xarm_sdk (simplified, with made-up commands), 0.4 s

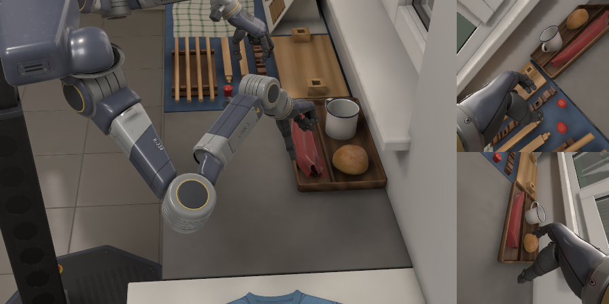R 535 -218 139, 29 -24 -92, 66 75 1, 96, tips 15 -10 124, 24 104 125, 7 104 126, -10 41 66, -21 39 59. L 565 177 134, 0 0 -100, -90 44 0, 49, tips 15 -15 124, 24 -79 125, 6 -79 125, -10 -40 66, -21 -39 60. Base. Camera -55 -1379 1155, 26 73 -63, 94 -34 0
right.set_servo_cartesian([535.4, -218.5, 139.4, 179.2, 22.4, 138.3])
right.set_gripper_position(850)
right.move_thumb(15.1, -10.5, 123.6)
right.move_index(23.8, 103.7, 125.0)
right.move_middle(6.6, 104.2, 125.6)
right.move_ring(-9.5, 40.5, 65.6)
right.move_little(-21.4, 38.7, 59.3)
left.set_servo_cartesian([564.6, 176.8, 133.6, 179.9, 0.2, -115.9])
left.set_gripper_position(438)
left.move_thumb(14.8, -14.8, 124.2)
left.move_index(23.8, -79.0, 125.3)
left.move_middle(6.2, -79.4, 125.3)
left.move_ring(-9.8, -40.2, 66.2)
left.move_little(-21.1, -38.8, 59.7)
base.move(0.0, 0.0, 0.0)

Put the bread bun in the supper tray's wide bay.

right.set_servo_cartesian([503.7, -226.0, 153.4, 180.2, 19.9, 134.3])
right.move_thumb(15.2, -10.5, 123.7)
right.move_index(24.0, 103.6, 124.7)
right.move_middle(6.6, 104.3, 125.6)
right.move_ring(-9.6, 39.9, 65.2)
right.move_little(-21.1, 38.7, 59.2)
left.set_servo_cartesian([565.0, 176.8, 133.5, 179.9, 0.3, -115.9])
left.set_gripper_position(440)
left.move_thumb(14.9, -14.6, 124.2)
left.move_index(23.8, -79.1, 125.3)
left.move_middle(6.1, -79.5, 125.3)
left.move_ring(-9.9, -40.3, 66.2)
left.move_little(-20.9, -38.8, 59.7)
